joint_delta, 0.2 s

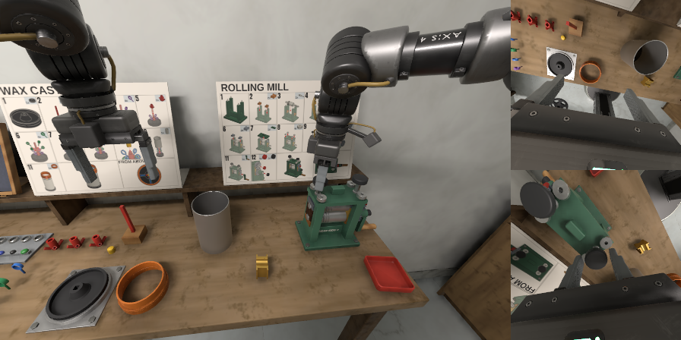R joints 136 21 -124 93 -73 42 -87, 534 -219 217, 0 0 -100, -88 47 0, 48. L joints 148 21 -127 97 -75 51 154, 486 227 293, 0 0 -100, 0 -100 0, 110. Torso joints 599. Base. Camera 140 -9 498, 85 -8 -52, -10 -100 0

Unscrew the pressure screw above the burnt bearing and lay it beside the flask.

R498501502499499499834500 L500500500499500500500500 B500500500
